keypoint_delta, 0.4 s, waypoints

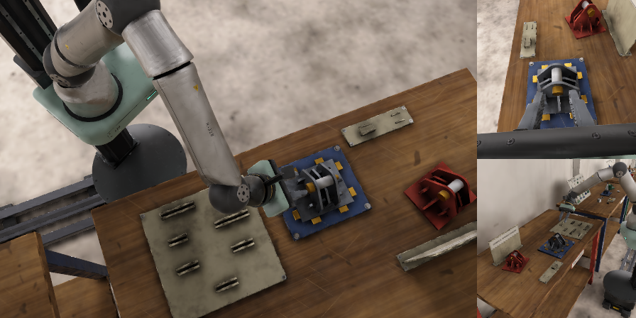R 136 863 252, 67 69 28, 38 0 -92, 36. Camera 1045, 0 94 34, 100 0 0

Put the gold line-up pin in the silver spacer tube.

done
